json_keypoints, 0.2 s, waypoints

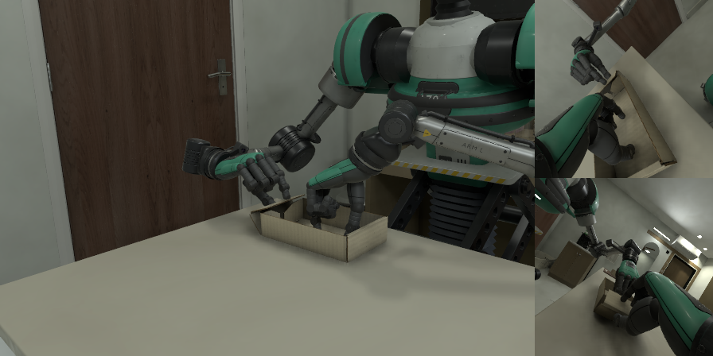R 442 -127 45, -11 71 -69, 0 70 72, 13, tips 15 27 125, 15 67 126, 7 43 74, -10 40 66, -21 39 59. L 444 5 16, 16 0 -99, -6 100 -1, 32, tips 10 -14 124, 15 -79 125, 6 -44 73, -10 -41 64, -22 -39 58. Base. Camera 1052 521 319, -65 -72 -25, -74 67 -3
{"right": {"points": [455.8, -212.4, 128.4, 442.0, -138.5, 33.4, 442.0, -115.6, 56.9], "thumb": [14.7, 27.3, 124.6], "index": [15.0, 66.8, 125.8], "middle": [6.6, 43.3, 74.4], "ring": [-9.8, 40.2, 66.5], "little": [-21.0, 39.4, 59.2]}, "left": {"points": [425.4, 5.9, 134.3, 442.7, 31.2, 15.4, 445.9, -20.3, 16.1], "thumb": [10.0, -14.5, 123.6], "index": [14.8, -78.6, 124.8], "middle": [6.2, -43.6, 72.7], "ring": [-9.7, -40.6, 64.3], "little": [-21.6, -39.1, 58.5]}, "base": [0.0, 0.0, 0.000]}

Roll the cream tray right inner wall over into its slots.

{"right": {"points": [457.9, -193.8, 134.1, 443.3, -125.2, 35.3, 443.5, -100.4, 58.3], "thumb": [14.4, 26.8, 124.7], "index": [14.6, 67.6, 126.0], "middle": [6.5, 43.2, 74.2], "ring": [-9.8, 40.2, 66.7], "little": [-21.3, 39.5, 58.9]}, "left": {"points": [428.9, 8.4, 114.1, 443.5, 38.3, -5.0, 447.4, -21.8, -4.4], "thumb": [14.8, -8.9, 124.0], "index": [15.0, -84.3, 125.3], "middle": [6.2, -43.6, 72.8], "ring": [-9.8, -40.7, 63.7], "little": [-21.4, -39.1, 58.6]}, "base": [0.0, 0.2, 0.000]}
